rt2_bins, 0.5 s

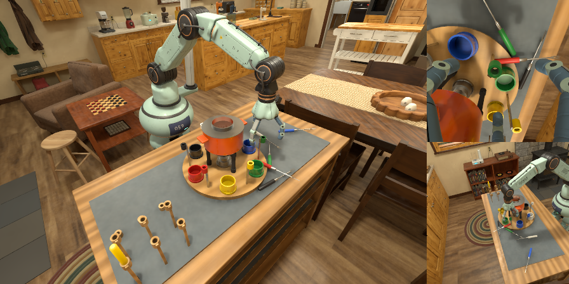R 597 68 174, 1 -1 -100, 91 -42 1, 116, tips 0 -67 146, 57 33 147, -57 33 147. Base. Camera 973 -476 639, -62 49 -61, 65 75 -6

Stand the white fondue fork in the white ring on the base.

0 69 201 132 129 129 191 110 128 137 128 116 121 128 140 121 127 128 128 128
